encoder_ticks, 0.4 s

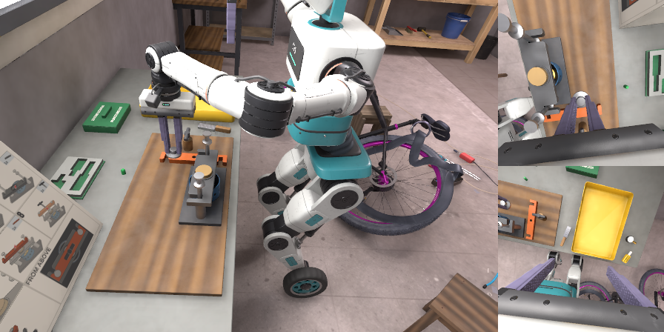R joints 140 38 -100 106 -46 100 -111, 336 -150 322, 0 0 -100, 0 -100 0, 128. L joints 105 42 -100 93 -79 89 -44, 496 218 118, 1 0 -100, 100 -7 1, 21. Torso joints 293. Base. Camera 364 910 656, -9 -75 -65, -100 6 7
3645,2482,914,3253,1525,3190,781,128,3241,2528,909,3106,1146,3062,1545,21,293,0,0,2048

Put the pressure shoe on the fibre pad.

3644,2482,914,3255,1524,3189,781,128,3295,2703,920,3264,1164,3120,1536,9,294,0,0,2048
